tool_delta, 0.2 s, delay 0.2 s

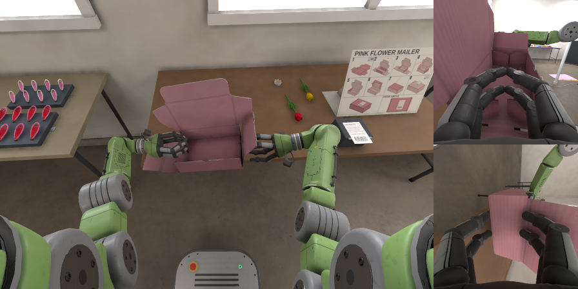R 126 600 389, -91 40 3, -40 -92 0, 55, tips 18 -35 147, 18 36 146, -18 34 146, -18 -34 146. L -127 605 426, 100 -2 5, 5 -1 -100, 0, tips 18 7 146, 18 -6 146, -18 -8 145, -18 5 145. Base. Head 0 55. Camera 1463, 0 82 57, 100 0 0

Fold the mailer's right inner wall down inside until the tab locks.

R500498518549499499501t500500500i500500501m500502501r500500500 L496501502500501499500t500498499i500504499m500502499r500497499 B500500500
